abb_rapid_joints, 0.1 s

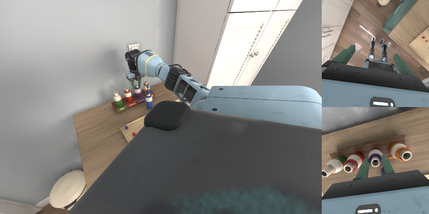R joints 87 51 -56 48 -114 90 16, 575 -579 1006, 13 -7 -99, -41 -91 1, 36. L joints 125 33 -69 110 120 -113 87, 341 132 1274, 0 0 -100, 0 -100 0, 110. Torso joints 492. Base. Head -60 42. Camera 89 -73 1423, 37 -64 -67, -87 -50 0
T_ROB_R: MoveAbsJ [86.8,51.1,-56.3,47.8,-114.5,89.6,16.0], vmax, fine, tool0;
T_ROB_R: g_MoveTo 36.0;
T_ROB_L: MoveAbsJ [124.6,32.5,-68.8,109.6,119.7,-112.7,86.7], vmax, fine, tool0;
T_ROB_L: g_MoveTo 110.0;
Set_torso [491.9];
Set_base [0.0,0.0,0.0];
Set_head [-60.1,41.9];

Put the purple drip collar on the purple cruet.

T_ROB_R: MoveAbsJ [86.7,51.0,-56.4,47.6,-114.5,89.5,15.9], vmax, fine, tool0;
T_ROB_R: g_MoveTo 26.1;
T_ROB_L: MoveAbsJ [124.6,32.5,-68.8,109.5,119.7,-112.7,86.7], vmax, fine, tool0;
Set_base [-0.1,-0.2,0.0];
